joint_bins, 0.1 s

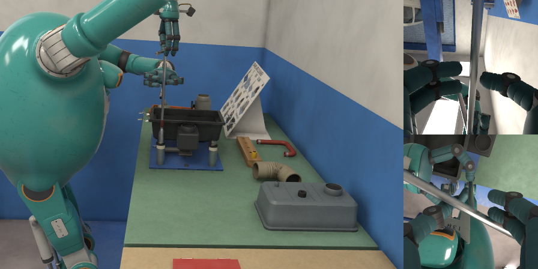R joints 128 62 -79 113 -52 93 -15, 320 -99 392, 0 0 -100, 6 -100 0, 41, tips 0 -30 145, 12 28 147, -12 28 147. L joints 61 45 -58 114 -30 32 10, 311 -102 289, -29 -96 1, 96 -29 0, 18, tips 0 18 129, 12 -17 130, -12 -17 131. Torso joints 485. Base. Camera -34 -1387 572, 34 89 -32, 94 -33 7

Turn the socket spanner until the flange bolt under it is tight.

134 130 121 129 131 125 171 81 128 128 128 128 128 128 128 128 128 128 128 128 128 128 128 128 35 128 128 128 128 128 128 128 128 128 128 128 128 128
